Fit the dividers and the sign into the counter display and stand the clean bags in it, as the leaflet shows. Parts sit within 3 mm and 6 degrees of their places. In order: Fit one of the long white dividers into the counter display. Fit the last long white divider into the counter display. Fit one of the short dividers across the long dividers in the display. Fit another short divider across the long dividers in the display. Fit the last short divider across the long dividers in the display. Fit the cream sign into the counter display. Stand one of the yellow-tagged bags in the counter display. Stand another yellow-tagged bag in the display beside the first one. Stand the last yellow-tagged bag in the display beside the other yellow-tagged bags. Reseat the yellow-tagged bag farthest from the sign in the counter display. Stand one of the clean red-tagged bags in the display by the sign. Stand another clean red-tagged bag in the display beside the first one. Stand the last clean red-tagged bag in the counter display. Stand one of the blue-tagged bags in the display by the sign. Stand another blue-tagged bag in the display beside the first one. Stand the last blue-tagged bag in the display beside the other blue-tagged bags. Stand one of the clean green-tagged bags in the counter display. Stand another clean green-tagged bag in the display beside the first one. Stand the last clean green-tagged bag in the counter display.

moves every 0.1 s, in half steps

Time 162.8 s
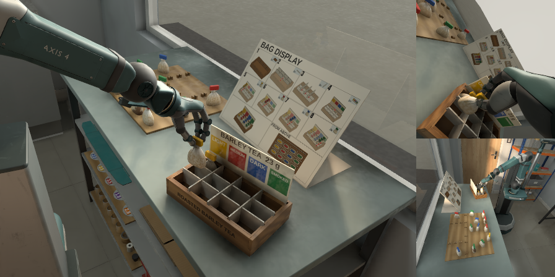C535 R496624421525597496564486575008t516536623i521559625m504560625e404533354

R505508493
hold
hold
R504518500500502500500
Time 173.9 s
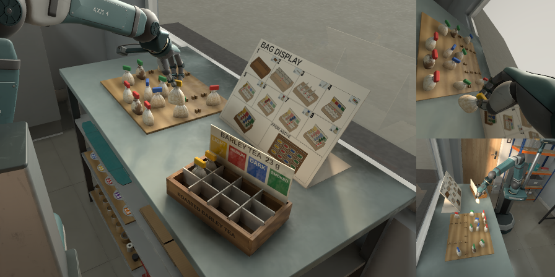C535 R480614479523597502529491595008t515536623i522559625m504559625e419538378

R544498399498518499500
R539498395497518501500
R536498394497518501500t501503499
R529500393498518499500
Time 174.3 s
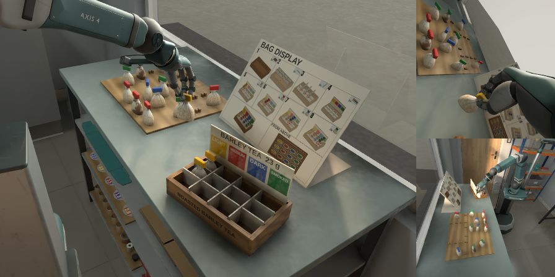C535 R487614457523597498542492591008t515536623i522559625m504559625e414535366

R523500393498518499500
R519498391498518499500
R514498389496520500500
R508498388497520501500
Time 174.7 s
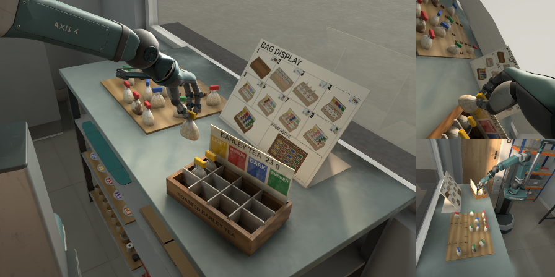C535 R491614435523597495554492584008t516536623i522559625m504559625e406533355

R502502390498520499500
R499524404498516499500
R498546426497514501500
R501550457497508501500
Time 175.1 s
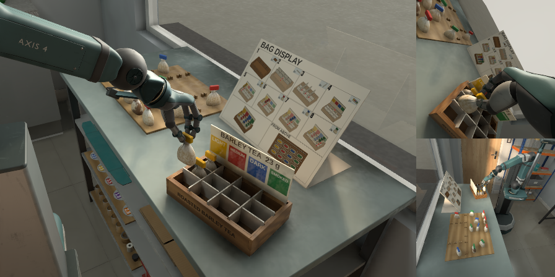C535 R490619415522597491564492577008t516536623i522559625m504559625e396534349

R501544481
R503526493
hold
hold
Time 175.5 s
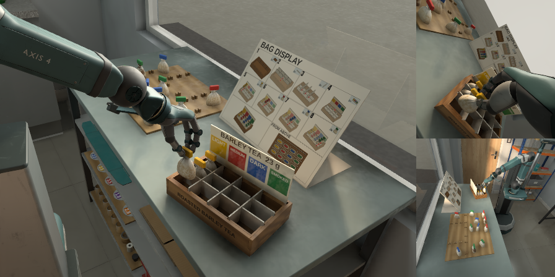C535 R490625413522597490565493576008t516536623i522559625m504559625e398534350

R500500500i499498500
R500504500
R500518500502498496500
R500532500500498494500i500497499m500498499
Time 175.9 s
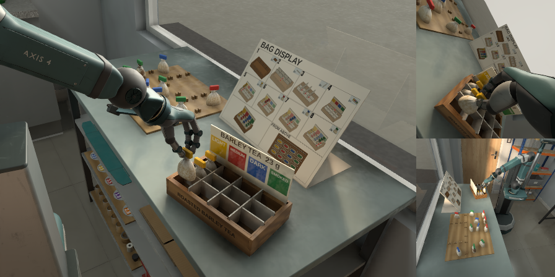C535 R490627413523597491564492576008t516536623i521560625m504559625e398534350

R499544502
R499550502t500504499
R499544502500500500500
R498534499t500503500i500499500m500499500
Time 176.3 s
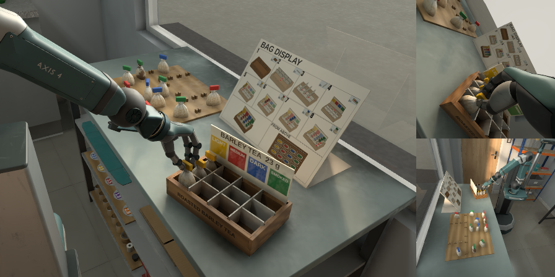C535 R490636413524597491563491577008t516536623i521559625m504558624e404533354

R498520499t500501500
Rt500499500i500501500m500501500
Rt500497500i500503500m500503500
hold
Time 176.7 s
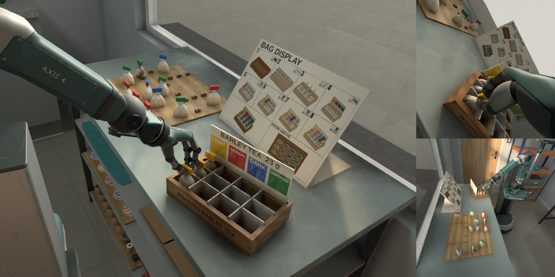C535 R490639413524597491563491577009t515535624i521560625m504559625e405533355

Ri500502500
Rt500498500i500501500m500502500
Rt500498500i500501500m500502500
hold
Rt500498500i500501500
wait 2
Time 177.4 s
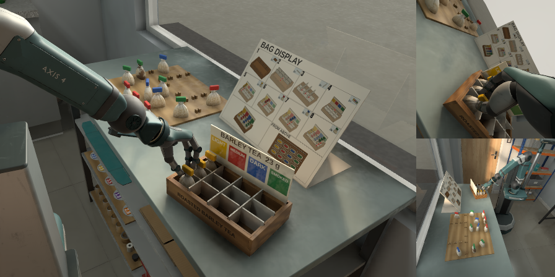C535 R490639413524597491563491577018t515530624i521563625m504563625e405533355

R497480503500498500500t500502500i500499500
R494460504t501506499i500497499m500499500
R497442503501500498500t500501500i500499500m500501500
R505440509504500495500t500503500i500498500m500499500
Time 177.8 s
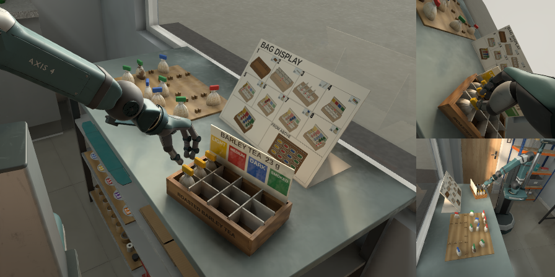C535 R489630414525596492563490577014t515533623i521562625m504563625e400534352

R527462524514504488500t500498500i500501500m500501500
R547488539525508482500t500503500i500498500m500499500
R555504545528508479500t500497501i500501501m500501501
R551508543528506479500t500502500i500499500m500499500
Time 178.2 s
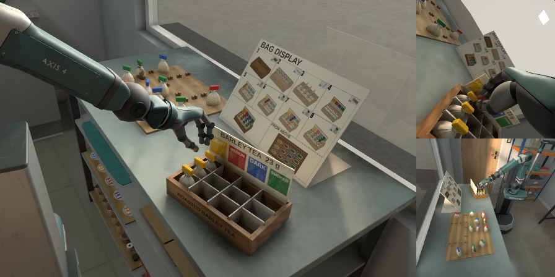C535 R499627422537593506564470571014t515533624i521561625m504563625e404533354

R541506537523504481500t500504499i500497499m500498500
R529504525516502487500t500499500i500501500m500499500
R514502512509502493500i500501500
Ri500502501
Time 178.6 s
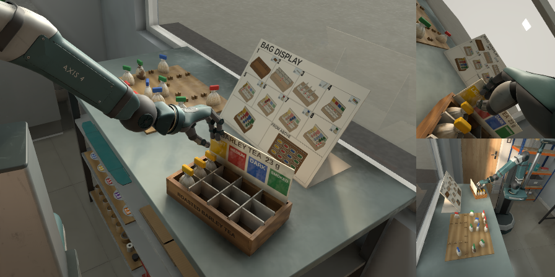C535 R505627427544589515563458566014t515533624i521561625m504562625e412534360

hold
hold
R502514501
R504530502
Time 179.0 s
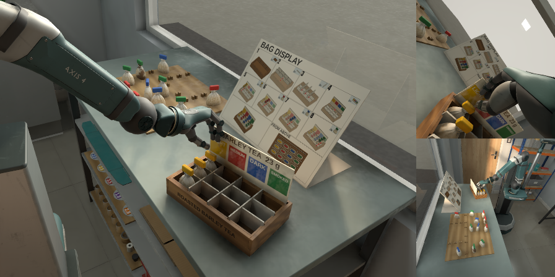C535 R505628427544588515562458566015t515532624i521562626m504562625e413534360

R506542502
R504546502
R502536501
R500524500
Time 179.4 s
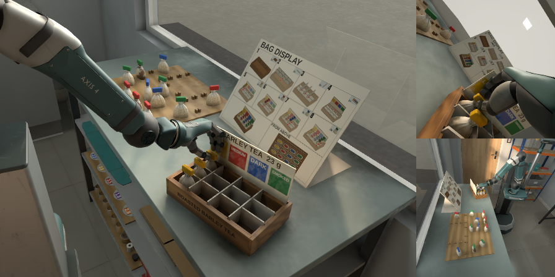C535 R506638427544588515563458566015t515532624i521562626m504562625e420535365

R500510500
hold
hold
Rt500504500i500494500m500495500
